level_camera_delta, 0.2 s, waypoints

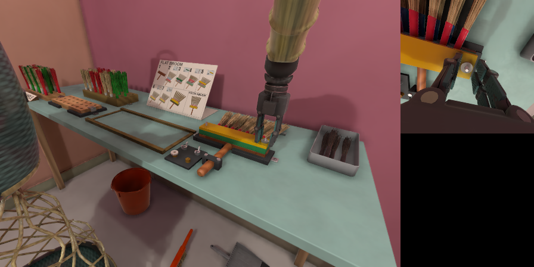R 223 280 540, 0 100 0, 83 0 -56, 32. Base. Camera 355, 1 45 89, 100 -2 0

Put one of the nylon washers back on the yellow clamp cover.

R500498500500500500500 B500500500
